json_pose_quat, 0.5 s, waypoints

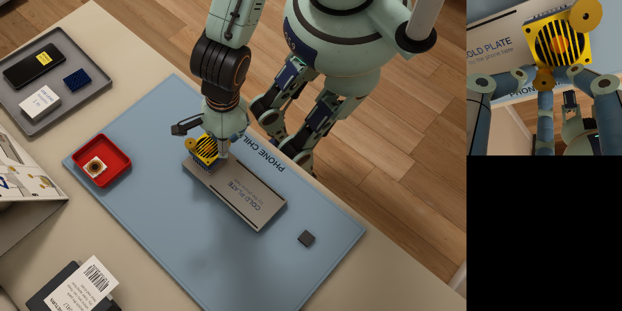R 403 213 113, 0 0 -100, -53 -85 0, 20, tips 0 -18 147, 15 10 147, -15 10 147. Base. Camera 602 598 888, -23 -40 -89, -86 51 -1
{"arm": {"position": [0.403, 0.213, 0.113], "rotation": [0.001, -0.961, 0.278, 0.000], "gripper": 0.020, "thumb": [0.000, -0.018, 0.147], "index": [0.015, 0.010, 0.147], "middle": [-0.015, 0.010, 0.147]}, "base": [0.000, 0.000, 0.000]}

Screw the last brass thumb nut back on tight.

{"arm": {"position": [0.403, 0.214, 0.113], "rotation": [0.001, -0.976, -0.219, 0.000], "gripper": 0.034, "thumb": [0.000, -0.025, 0.147], "index": [0.022, 0.013, 0.146], "middle": [-0.022, 0.013, 0.146]}}
